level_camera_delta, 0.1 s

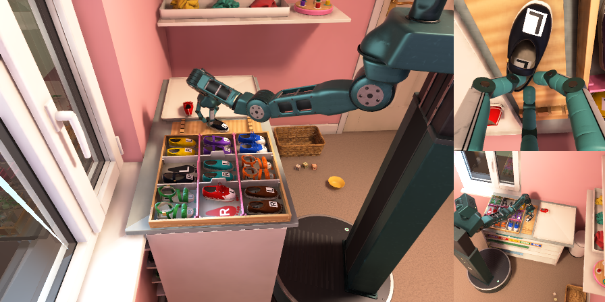R -85 712 1044, -9 99 8, -66 0 -75, 13, tips 0 -14 153, 13 8 152, -13 7 152. Base. Camera 758, 0 65 76, 100 1 0

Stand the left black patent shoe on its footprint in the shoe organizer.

R500503500500500500490t500505499i496498500m504498500 B500500500
